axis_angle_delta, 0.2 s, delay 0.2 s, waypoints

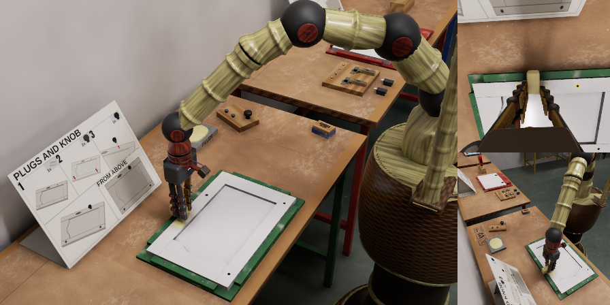R 582 419 61, -1 0 -100, 4 -100 0, 27. Base. Camera -229 1390 1189, 45 -67 -60, -83 -55 -1

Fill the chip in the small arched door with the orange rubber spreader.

position: 0.1 -2.5 -0.4; rotation: -0.97 0.19 0.13 0.5; gripper: 1.8
base: 0.0 0.0 0.0
